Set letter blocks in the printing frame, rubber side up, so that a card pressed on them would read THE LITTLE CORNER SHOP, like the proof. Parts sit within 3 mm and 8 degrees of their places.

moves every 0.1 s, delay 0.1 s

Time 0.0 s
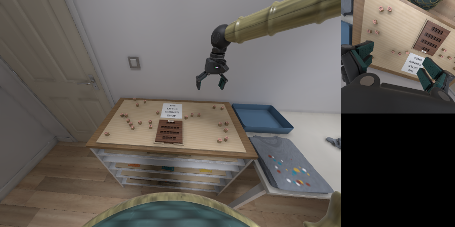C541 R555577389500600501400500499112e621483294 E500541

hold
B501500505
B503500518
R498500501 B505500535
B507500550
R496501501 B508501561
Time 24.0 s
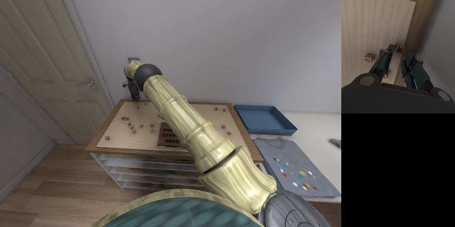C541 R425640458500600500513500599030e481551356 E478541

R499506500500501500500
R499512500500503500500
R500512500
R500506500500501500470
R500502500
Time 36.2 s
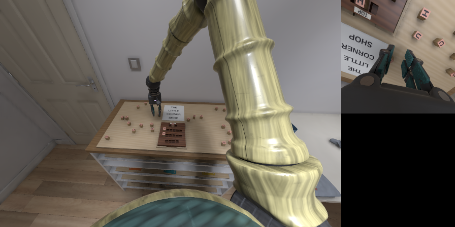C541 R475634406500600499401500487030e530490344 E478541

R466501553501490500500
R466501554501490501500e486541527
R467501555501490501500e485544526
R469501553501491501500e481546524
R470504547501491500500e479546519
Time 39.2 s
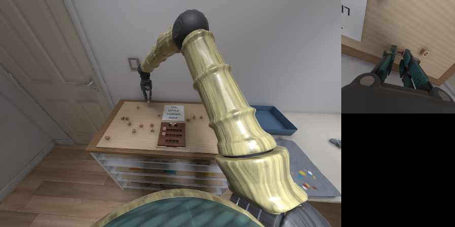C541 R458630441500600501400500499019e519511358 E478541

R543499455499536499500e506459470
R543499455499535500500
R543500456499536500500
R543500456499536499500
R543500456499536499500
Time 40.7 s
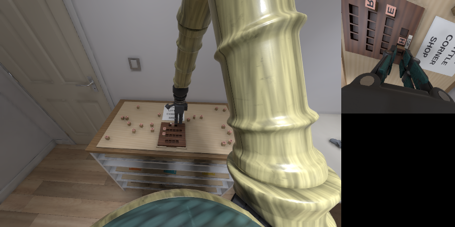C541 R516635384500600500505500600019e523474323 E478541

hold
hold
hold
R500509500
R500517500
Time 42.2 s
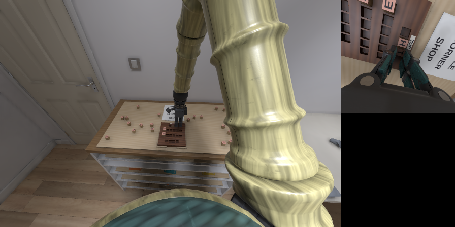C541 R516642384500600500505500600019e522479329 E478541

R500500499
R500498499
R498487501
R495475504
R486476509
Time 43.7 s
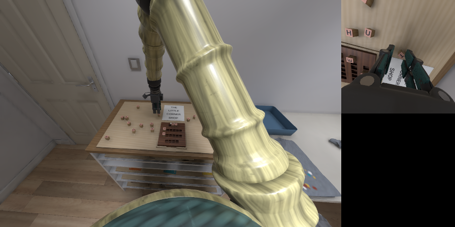C541 R475634412500600500507500600030e497491330 E478541

R452500534e477530514
R452500534501501500500e478533515
R453501533e487533519
R458504528500501501500e495532522
R467507525e495530519
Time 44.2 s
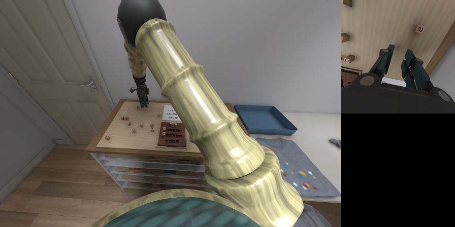C541 R449634429501600500508500600030e486508338 E478541

R477513518e493527514
R485517511e494522510
R493513505e497512505
Re500503501
hold
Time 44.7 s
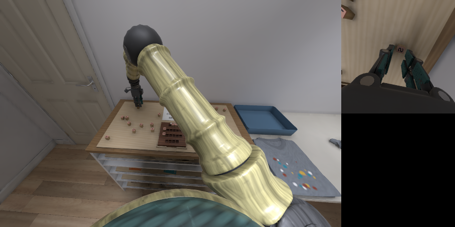C541 R437640437500600499508501600030e483522345 E478541

hold
hold
hold
R500507500
R500513500
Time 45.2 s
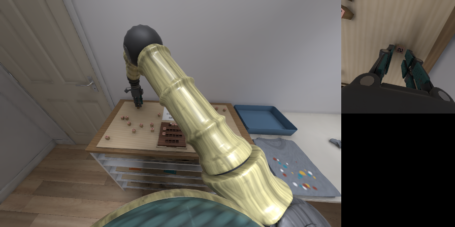C541 R437640437500600500508500600030e483521345 E478541

R500512500
R500506501501500500470
R500501500
hold
R500500500
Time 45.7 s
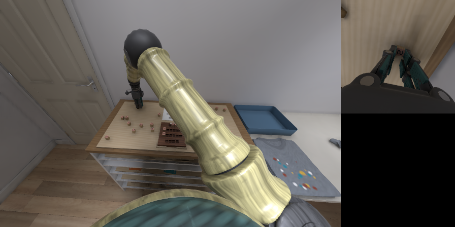C541 R437645438500600500508500600019e482524346 E478541

R500498500
R502486498500498500500
R504473494500495500500
R511466486500486500500
R518468477500476500500
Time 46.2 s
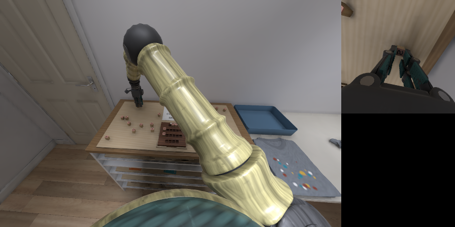C541 R438639437500600500505500600019e483519344 E478541

R528479466499465500500
R536492456499456500500e543456492
R539499452499451500500e549460495
R539500452499450500500e551465496
R538500452499450499500e552470497
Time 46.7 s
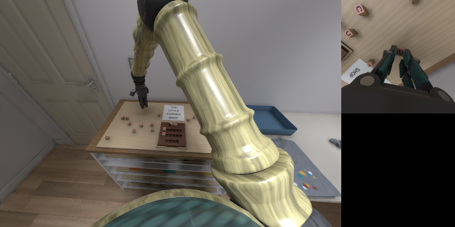C541 R453630418499600501441499581019e501496338 E478541

R538500451499450499500
R539500452499450500500
R540500452499450500500
R539500452499450500500e556485497
R539500452499450500500e558488497
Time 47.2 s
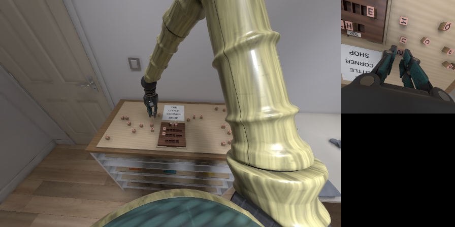C541 R474630393499600501400499502019e529482336 E478541

R539500452499450500500e557491496
R539500453500451499500e555494495
R539500452500450499500e556496494
R538500453499451500500
R534502458499457500500
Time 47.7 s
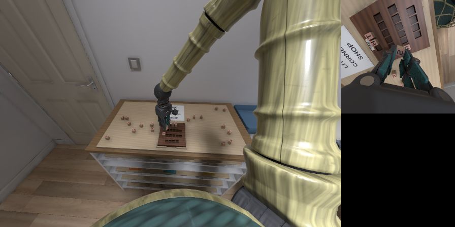C541 R495630367500600501439501421019e559477332 E478541

R529506466499464499500
R520510476500474499500
R512513485500484499500
R505509493500492499500
hold
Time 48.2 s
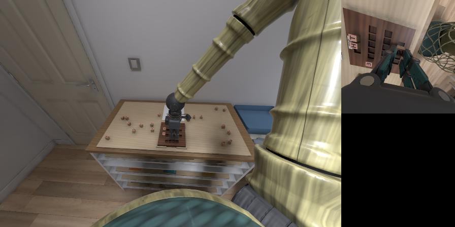C541 R508634351500600501493501400019e574478331 E478541

R500500499
hold
hold
R500500500
R500505500e501504505
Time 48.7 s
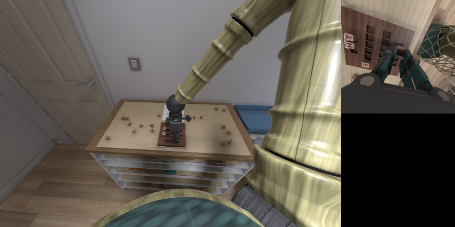C541 R509635351500600500495500400019e574478331 E478541

R500513500500501500500e492507510
R500517501e485506510
R499513501500501500500e486503507
R499507500e492502504
Re497500501
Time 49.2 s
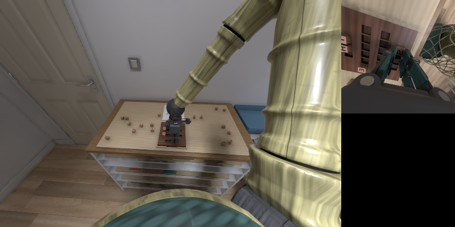C541 R509641351500600500494500400019e569480335 E478541

hold
R500500499
hold
R500501500
R500504500
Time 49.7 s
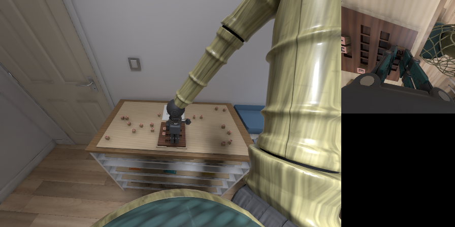C541 R509641351500600500494500400019e568480335 E478541

R500505500500500500511
hold
hold
hold
R499492500500499500500
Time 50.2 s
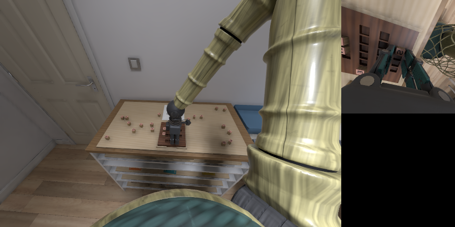C541 R509643351500600500494500400030e567481336 E478541

R497480501500497500500
R493475503500491500500
R486482507500482500500
R477492513499471500500
R468498518499461500500
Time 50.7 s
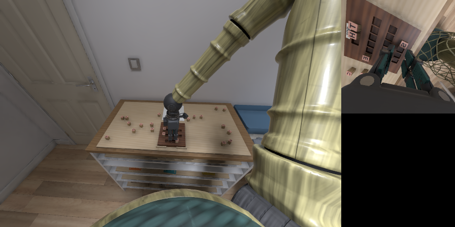C541 R504634353500600500513500401030e575481335 E478541

R463500520500454501500e503531532
R463500520500452501500e499532532
R463500520500452501500e495531529
R462501520500452501500e492530527
R465502518500456501500e489528524
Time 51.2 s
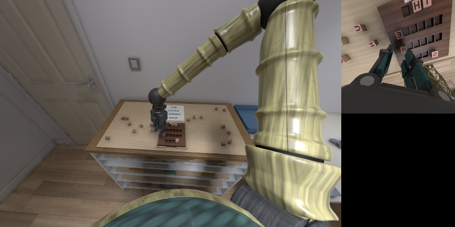C541 R485634364500600500584499445030e575496350 E478541

R470504516500461501500e488525521
R477510512500470501500e487521517
R484517508501480501500e488518514
R491516504501488501500
R497508501
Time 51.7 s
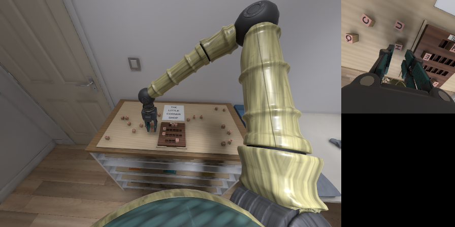C541 R472639370500600500600500499030e569509360 E478541

hold
hold
hold
R499507501
R499513501
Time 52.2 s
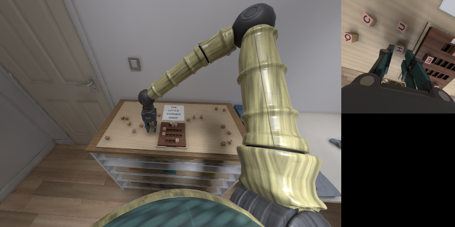C541 R472640371500600500600500501030e568510361 E478541

R499512500
R499506500500500500470
R500502499
hold
hold
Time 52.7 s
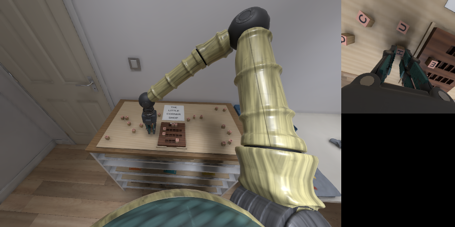C541 R471644371500600500600500501019e565512363 E478541

R500498500
R501487499500501500500
R503474497500505500500
R509466493500514500500e517480485
R515467489500523499500e519476481
R523480486500534499500
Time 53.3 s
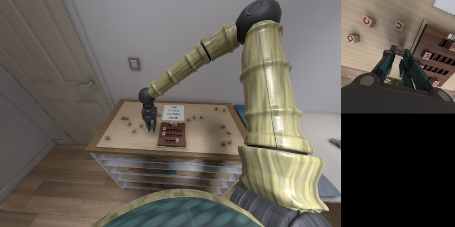C541 R473635369499600500600501491019e570507359 E478541

R529493482499543499500
R531499480500547500500
R532500479500548499500e505471473
R531500480500547499500e503473473
R531500481499547499500
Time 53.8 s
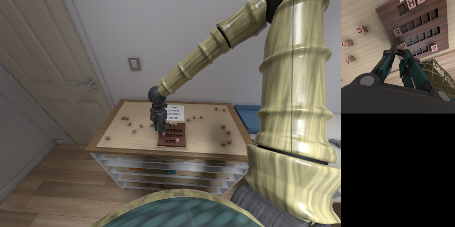C541 R488630360499600500566501425019e576491345 E478541

R528501482499542499500
R523504485500535499500
R516509490500526499500
R509512494500516499500e485494497
R505509497500507499500
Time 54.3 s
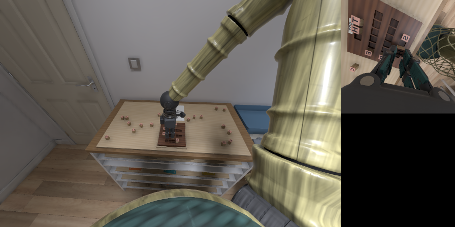C541 R502632352500600500501500400019e572479333 E478541

R502504499500502500500
R500500499
hold
hold
hold
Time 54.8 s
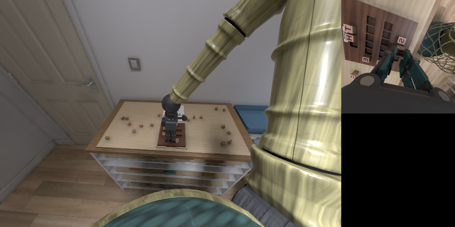C541 R503635351500600500495500400019e570479333 E478541

R499508500
R500516500
R500516501
R499510500
R500504499
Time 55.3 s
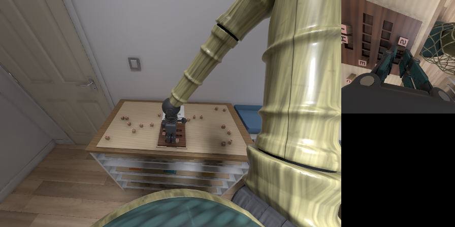C541 R503640351500600500495500400019e565480335 E478541

hold
hold
R500500500
hold
R500503500
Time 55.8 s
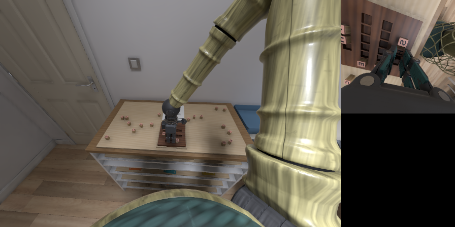C541 R503641351500600500495500400019e564481336 E478541

R500505500500501500511
hold
R499501499500500500500
hold
R500498500
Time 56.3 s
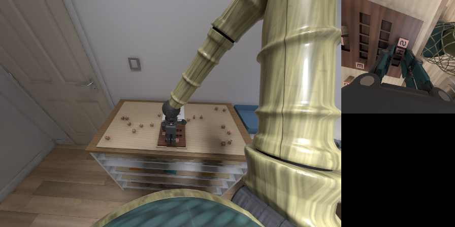C541 R503642351500600500494500400030e562481337 E478541

R502486501
R507475501500499500500
R519477502500496500500e543497487
R532487505500493500500e549503490
R548496509500491500500e559508489
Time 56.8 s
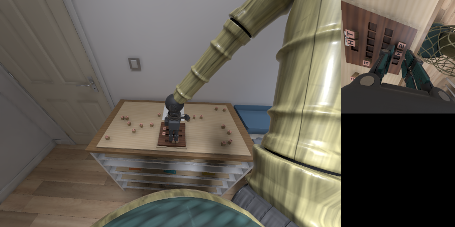C541 R509634352500600500498500400030e574479333 E478541

R560500510500489500500e569513485
R565500510500487500500e573516480
R567500511500487499500e572518474
R567500511500487499500e567520469
R563500510500487499500e559519467
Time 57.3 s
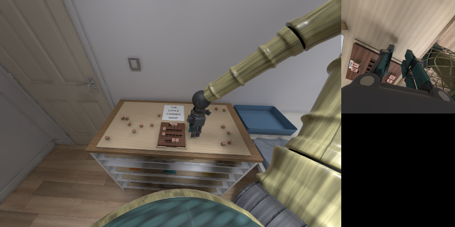C541 R541634358499600500520500402030e611487323 E478541

R552500509500490498500e542513472
R539500506500493498500e507492480
R532500506500493498500e473469486
R532499506501493499500e458460489
R542498507501492499500e458464489
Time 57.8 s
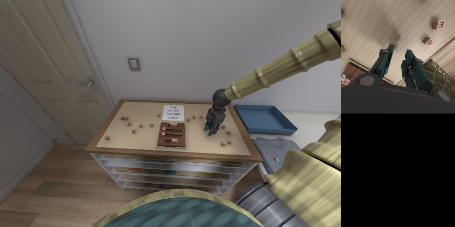C541 R565634362499600499536500407030e625488309 E478541

R555498509501490499500e466472490
R557502510500489499500e481485495
R551506510500490500500e494496499
R537512507500492499500e495502508
R523517503500495499500e491504517
